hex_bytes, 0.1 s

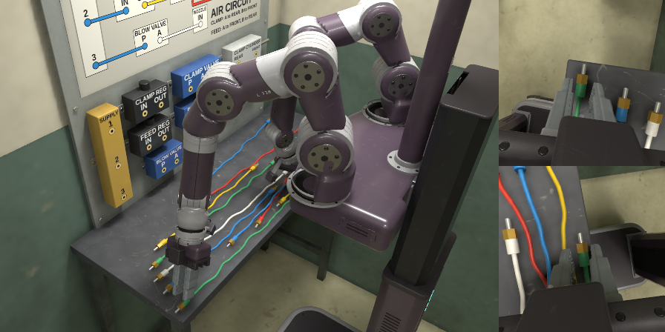R 186 837 1081, 39 89 24, 80 -19 -58, 22. L -127 831 648, -11 89 -44, -79 19 58, 22. Base. Camera 1693, 2 59 81, 100 -3 0

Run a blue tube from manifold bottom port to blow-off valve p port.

83078978981E800810C417EE86676D7E37F57D9C3E800800800
